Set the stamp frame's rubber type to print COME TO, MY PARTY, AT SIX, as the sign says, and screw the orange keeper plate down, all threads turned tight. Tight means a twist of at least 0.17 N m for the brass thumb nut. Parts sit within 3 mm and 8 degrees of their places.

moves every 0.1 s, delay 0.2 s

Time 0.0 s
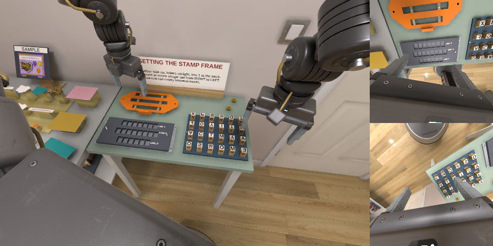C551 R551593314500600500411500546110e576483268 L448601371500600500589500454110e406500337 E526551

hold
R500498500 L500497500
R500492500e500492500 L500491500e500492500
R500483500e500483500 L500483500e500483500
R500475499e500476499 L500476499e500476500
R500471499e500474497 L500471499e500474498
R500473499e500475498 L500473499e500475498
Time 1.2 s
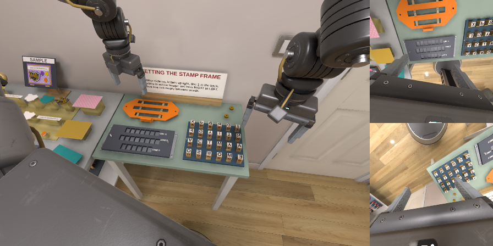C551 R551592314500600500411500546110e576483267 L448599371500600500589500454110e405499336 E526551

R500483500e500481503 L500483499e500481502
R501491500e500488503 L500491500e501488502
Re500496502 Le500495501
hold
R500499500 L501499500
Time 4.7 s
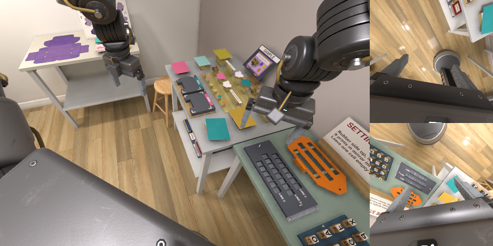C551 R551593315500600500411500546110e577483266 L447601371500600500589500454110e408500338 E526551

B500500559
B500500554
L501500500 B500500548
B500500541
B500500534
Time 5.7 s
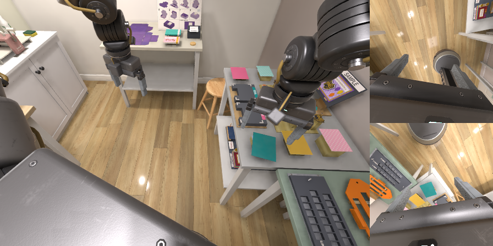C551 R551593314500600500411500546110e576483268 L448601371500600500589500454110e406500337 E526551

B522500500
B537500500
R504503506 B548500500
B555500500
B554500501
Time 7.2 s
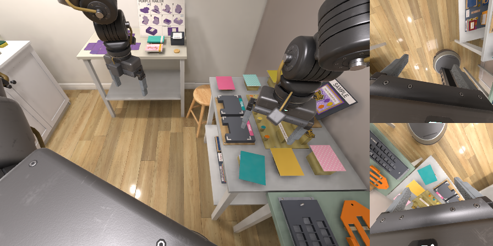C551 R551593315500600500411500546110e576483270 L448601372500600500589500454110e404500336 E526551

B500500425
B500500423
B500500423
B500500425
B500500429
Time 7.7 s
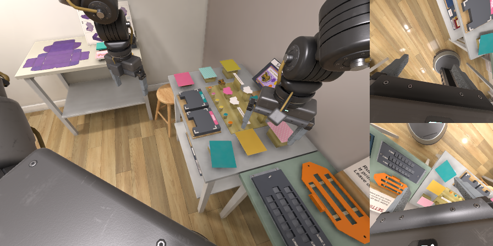C551 R551593314500600500411500546110e575483271 L448600372500600500589500454110e403500335 E526551

B500500435
B500500444
B500500455
B500500467
L498501500 B500500480
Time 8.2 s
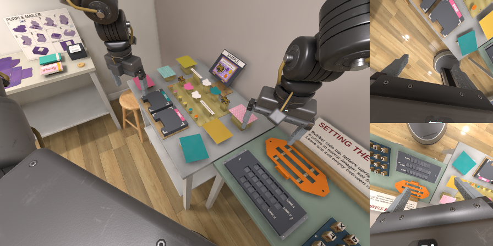C551 R551593314500600500411500546110e576483268 L448600372500600500589500454110e406499337 E526551

R498500501 L497501500
R498500501
hold
L499499499
hold
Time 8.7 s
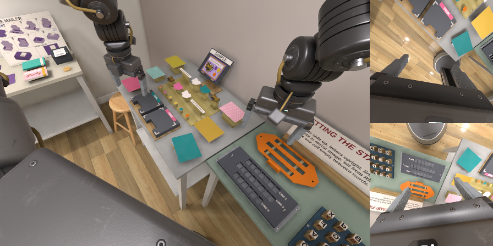C551 R551593314500600500411500546110e576483268 L448601371500600500589500454110e406500337 E526551

hold
hold
hold
hold
E489501
E465503
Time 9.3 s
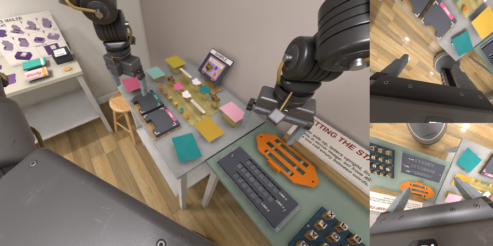C551 R551593314500600500411500546110e576483268 L448601371500600500589500454110e406500337 E526551

E431506
E398508
E373510
E362511
E366511
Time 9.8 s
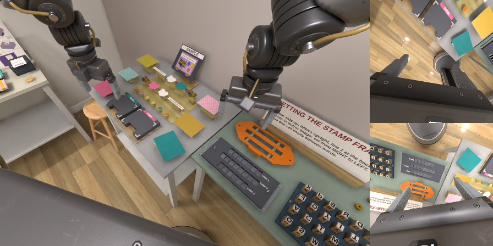C552 R531593325500600500403500525110e565483286 L417600357500600500597500475110e384499314 E513552

E385510
E417507
hold
hold
hold
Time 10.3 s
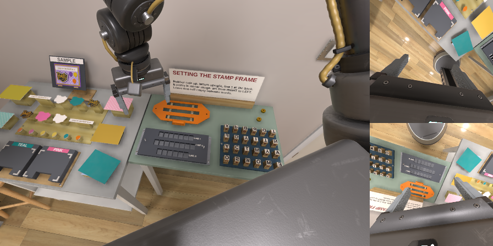C555 R465592328500600500408500461110e517482318 L356599285500600500592500539110e356498230 E476555

hold
hold
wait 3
L498499499
L495498499501499500500
L491496498503497500500
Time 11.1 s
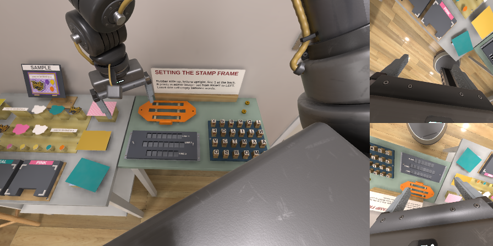C556 R458592326500600500411500454110e510482319 L352599274500600500589500546110e356498220 E472555

L487494496504495500500
L483492494506494500500
L478491493507494500500e497502474
L475490491508493499500e497503470
L473490489509492499500e496506467
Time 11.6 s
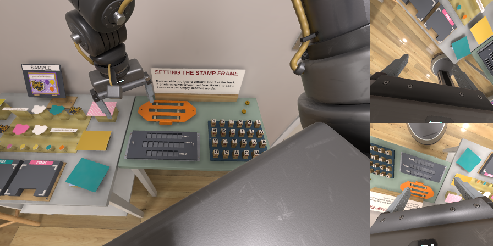C556 R458592326500600500411500454110e510482319 L346596273500600507586497552110e354499214 E472555

L471490487510490499500e495511462
L468492485511490499500e495515460
L467495483512489498500e495520458
L467498482513489497500e495525457
L469502483514489496500e496530457
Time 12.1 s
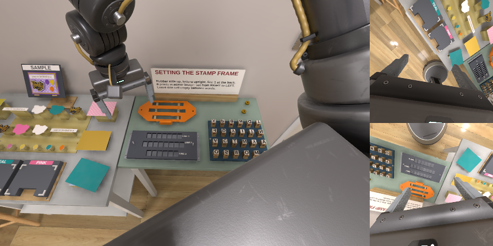C556 R458592326500600500411500454110e510482319 L330592266500597525575483564110e352505192 E472555

L470506484515490495500e496537459
L473511486516490495500e496543462
L476517490516490494500
L480523497516492494500
L484528505516493493500
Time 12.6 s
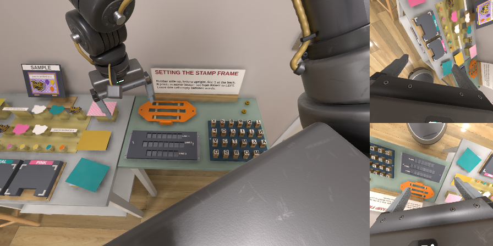C556 R458592326500600500411500454110e510482319 L316594259502588547562462568110e350519176 E472555

L490532514517495492500e496563491
L496535525516496492500e496565501
L503538538516498491500e494565514
L509540547514500491500e496563525
L517538559513502491500e497559536
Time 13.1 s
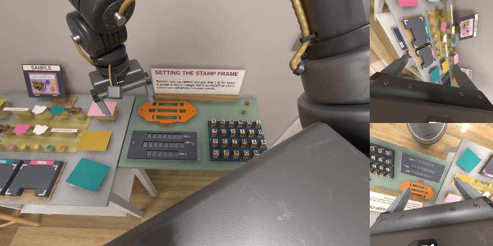C556 R458591326500600500411500454110e510482320 L311612268509569572547433558110e347555171 E472555

L527540568511504490500e498555547
L538539576508506490500e499549558
L547535581505508491500e501539566
L556531585502510492500e503530576
L562524587500512494500e506519583
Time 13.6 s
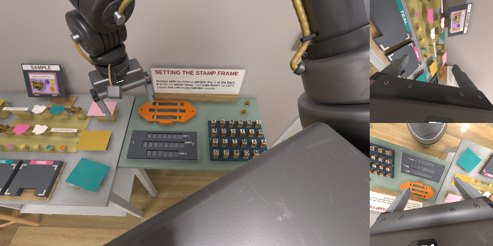C556 R458592326500600500411500454110e510482319 L327631301526553581538417542110e347581196 E472555

L566515586498514498500e510507586
L567505582497515502500e514495586
L566496577496516506500e519484586
L564489571496517509500e525474584
L560485563495517513500e529465579
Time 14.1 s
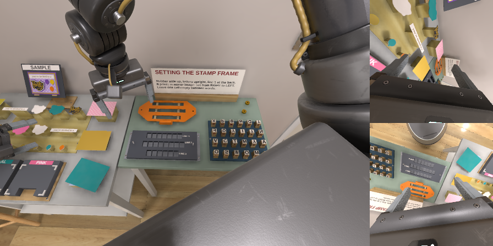C556 R458592326500600500411500454110e510482319 L356638339545553572543417535110e351585229 E472555

L553483553494516516500e533460572
L542484540493514518500e534459562
L531487527492513519500e535460552
L519491515490511519500e535462543
L508496504489509518500e531467534
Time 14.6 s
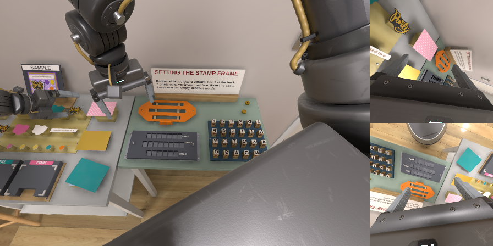C556 R458592326500600500411500454110e510482319 L382631366547571553570434526110e366569267 E472555

L498501494487507516500e530473527
L491505486486505515500
L486506481486503514500
L483505478486501513500
L481504477487499511500
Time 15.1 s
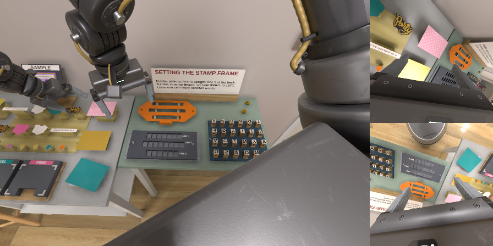C556 R458591326500600500411500454110e510482319 L383631364527592529590465526110e383553285 E472555

L481502478488499510500e514493508
L482501478488498509500e512493508
L483498480489498509500e513494507
L485497483491498508500e510496507
L486496486493498507500e508497504
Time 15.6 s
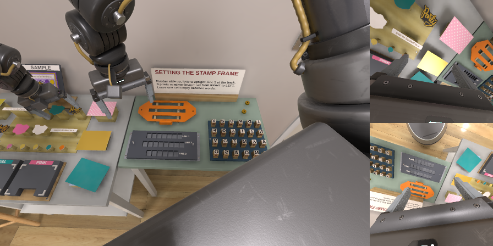C556 R458591326500600500411500454110e510482319 L374632355512599511593485533110e389550288 E472555

L489496488495498505500e506500502
L491496491496498504500e505500503
L493497493497498503500
L496497496498499503500
hold
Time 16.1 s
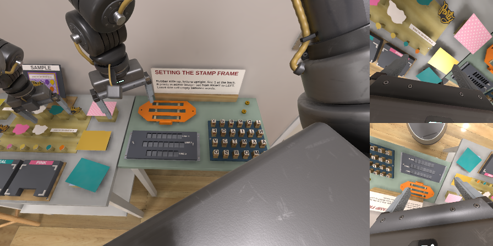C556 R458592326500600500411500454110e510482319 L368630349502600502593498537110e393549290 E472555

L500500499
hold
hold
L500500500
R501501500500502500460
R506505501500511500460e505504510
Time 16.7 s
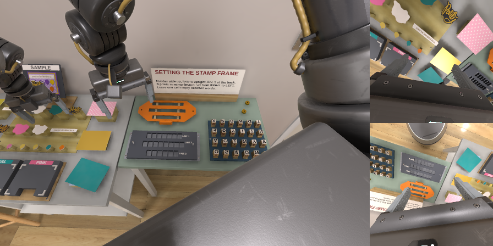C556 R458591326500600500411500454110e510482319 L367630348500600500593500537110e393548290 E472555

R513510502500523500460e511511522
R522517505500539500460e520521536
R530523507500551500460e525530544
R534525508500558500470e527532541
R534525507500560500500e524526532
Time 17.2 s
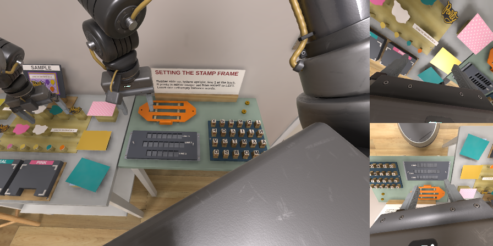C556 R464596327500600500400500491055e514486327 L368630348500600500593500537110e393548291 E472555

R533526506500560500500e522522525
R533526506500560500500
R533526506500560500500e526530526
R534525507500561500500e527531524
R534526507500561500500
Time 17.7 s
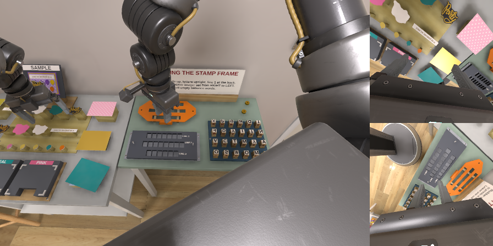C556 R483611331500600500448500586033e530502346 L367630348500600501593500537110e393548291 E472555

R534526507500560500500e529533520
R534526506500560499500e530534519
R533525506500560499500e531533516
R533525507500560500500e532534512
R533526506500560500500e534533510
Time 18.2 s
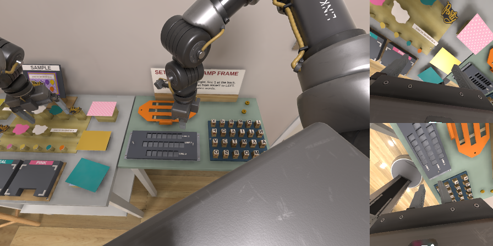C556 R498622333500600500538500592033e542516354 L367630348500600500593500537110e393548290 E472555

R533525507500559500500e538535508
R533525507500559500500e539534505
R533526506500560500500
R533526506500560499500
R533526506500560499500e538532496
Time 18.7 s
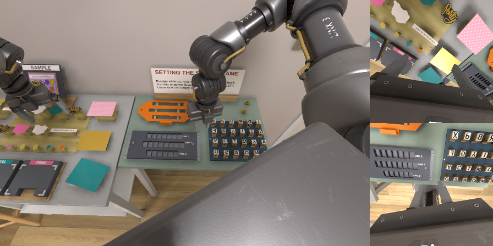C556 R516637337499600500600501504033e563535358 L367630348500600500593500537110e393548290 E472555

R533525507501561500500e542531493
R534526507501561500500e540526491
R533524507500559500500e536517490
R532525506500557500500
R529523505500552500500e534524485
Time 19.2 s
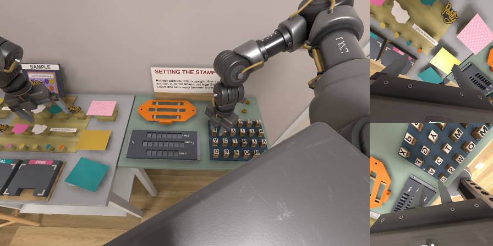C556 R531648339500600500563500422033e579547355 L367629348500600500593500537110e393548290 E472555

R521516505500539500500
R513509503500524500500
R506505502500513500500
R503503500500507500500
R501501500
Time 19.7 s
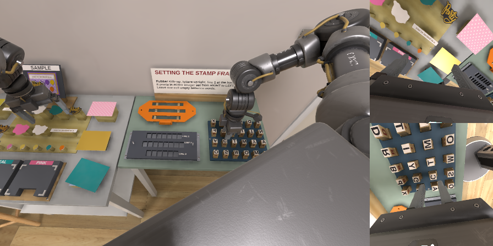C556 R542657342500600500499500400033e593555350 L367630348500600500593500537110e393548290 E472555

R501500500500501500500
hold
hold
hold
R499501499
